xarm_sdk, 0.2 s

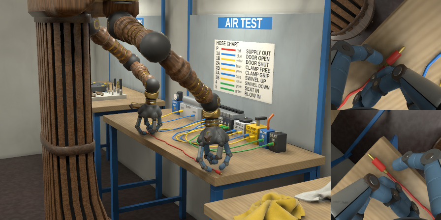R 350 -611 15, 0 -18 -98, 0 98 -18, 0, tips 0 35 115, 29 0 169, 0 -6 139, -28 0 169. L 360 80 5, -1 17 -98, -4 98 17, 0, tips 0 -35 115, 21 0 166, 0 7 140, -22 0 166. Base. Camera -643 -2087 628, 45 87 -20, 89 -46 0
right.set_servo_cartesian([350.0, -610.8, 14.8, -169.9, 0.2, -179.9])
right.set_gripper_position(0)
right.move_thumb(0.0, 34.8, 115.3)
right.move_index(28.7, 0.2, 169.3)
right.move_middle(0.5, -6.3, 139.4)
right.move_ring(-28.0, 0.1, 169.4)
left.set_servo_cartesian([360.2, 80.2, 4.7, 170.0, -0.2, -177.5])
left.set_gripper_position(0)
left.move_thumb(0.0, -34.9, 115.3)
left.move_index(21.4, 0.3, 166.2)
left.move_middle(-0.1, 6.5, 139.6)
left.move_ring(-21.8, 0.4, 166.1)
base.move(0.0, 0.0, 0.0)

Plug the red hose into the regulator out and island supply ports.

right.set_servo_cartesian([350.3, -612.6, 4.8, -169.9, 0.1, -179.9])
right.move_thumb(0.0, 34.8, 122.3)
right.move_index(18.7, 0.3, 164.4)
right.move_middle(0.5, -11.5, 132.1)
right.move_ring(-18.0, 0.1, 164.4)
left.set_servo_cartesian([360.1, 82.0, -4.6, 170.0, -0.2, -177.5])
left.move_thumb(0.0, -33.9, 119.3)
left.move_index(12.4, -0.7, 160.2)
left.move_middle(-0.1, 12.5, 130.9)
left.move_ring(-12.8, -0.6, 160.1)
base.move(-0.1, 0.0, 0.0)
